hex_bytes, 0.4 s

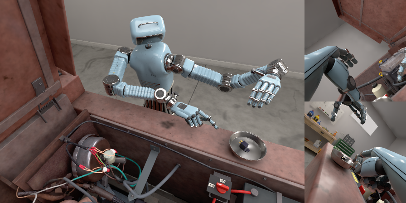R 179 690 549, 33 90 -29, 68 -43 -59, 0, tips 34 119 86, 31 167 127, 6 63 69, -9 58 63, -22 58 57. L 390 547 548, -39 80 -46, 51 60 61, 108, tips 16 -22 127, 25 -156 128, 7 -155 127, -12 -156 123, -28 -156 103. Camera 1633, -5 68 73, 100 8 0

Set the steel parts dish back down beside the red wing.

7C077C5586F57CB87FFFF8008008008008008008008008008008008008008008007FF8027FE8007FF7FF015800800800800800800800800800800800800800800800
